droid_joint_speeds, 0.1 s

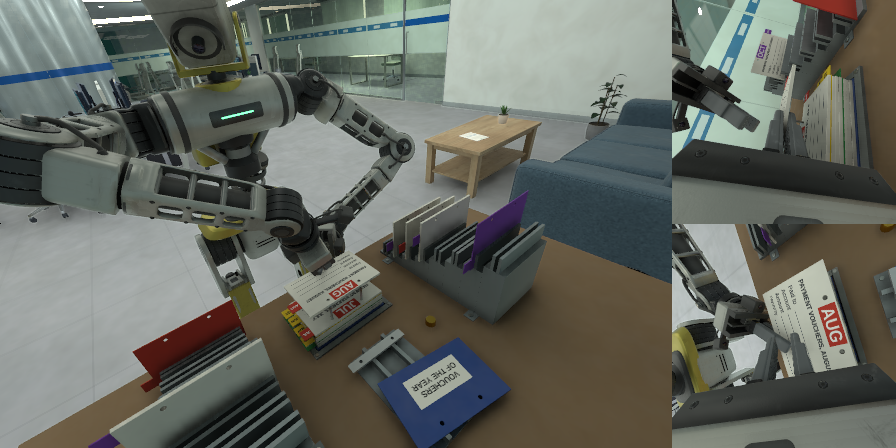R joints 101 21 -121 99 -50 47 -26, 360 14 149, -30 42 -86, 92 -10 -38, 19. L joints 37 44 -107 113 -86 -50 -146, 334 11 96, 69 -72 1, 1 0 -100, 4. Torso joints 464. Base. Camera 795 -216 544, -71 45 -54, 59 80 -11

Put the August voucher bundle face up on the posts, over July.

[0.00, 0.00, 0.00, 0.00, 0.00, 0.00, 0.00, 0.82, -0.04, -0.08, -0.01, -0.20, -0.11, -0.03, 0.15, 1.00, 0.000, 0.000, 0.000, 0.00]
